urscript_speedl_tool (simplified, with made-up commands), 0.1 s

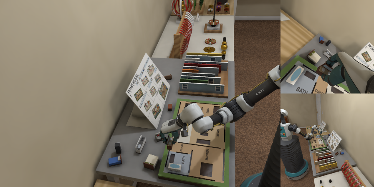R 31 947 791, -1 100 0, -96 -1 29, 16, tips 16 29 125, 24 60 126, 7 60 125, -10 43 56, -22 42 51. Base. Camera 1078, -7 62 78, 99 12 0

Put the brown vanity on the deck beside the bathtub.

speedl(in_tool([0.000, 0.000, 0.000, 0.00, 0.00, 0.00]), a=5)
rq_move(251)
set_thumb([0.000, 0.000, 0.000])
set_index([0.000, 0.000, 0.000])
set_middle([0.000, 0.000, 0.000])
set_ring([0.000, 0.000, 0.000])
set_little([0.000, 0.000, 0.000])
set_base([0.039, 0.047, 0.03])
